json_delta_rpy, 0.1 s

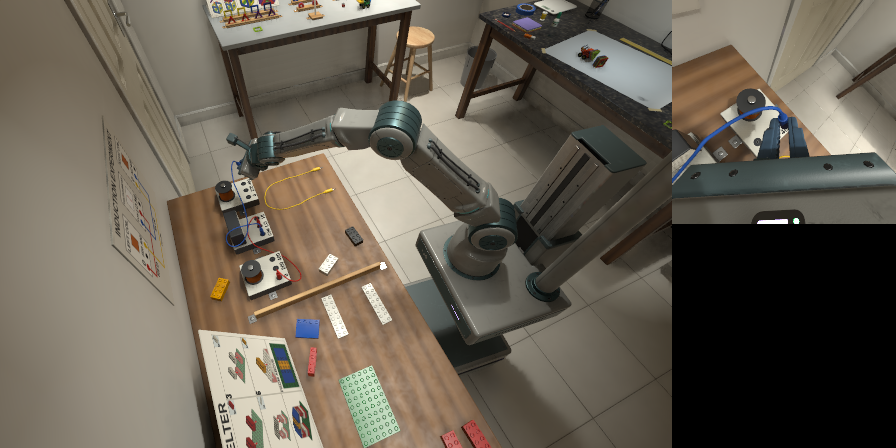R 653 -465 174, 42 -59 -70, -52 -78 35, 10. Base. Camera 597 372 957, -17 -55 -82, -96 29 0

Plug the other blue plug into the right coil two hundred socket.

{"arm": {"position": {"x": 1.7, "y": -3.9, "z": -11.3}, "rotation": {"roll": 2.6, "pitch": -3.0, "yaw": -0.8}, "grip": 0.00}}
